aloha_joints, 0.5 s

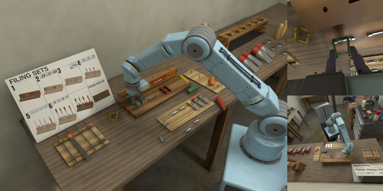R joints -3 46 -7 84 -9 59 6, 651 -12 75, 0 0 -100, -47 -88 0, 34. Torso joints 478. Camera 260 765 819, 31 -71 -63, -92 -39 -1
[-0.054, 0.802, -0.124, 1.467, -0.159, 1.027, 0.112, 0.48, 0.478]

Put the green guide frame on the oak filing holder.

[-0.029, 0.810, -0.114, 1.482, -0.155, 0.997, 0.078, 0.00, 0.478]
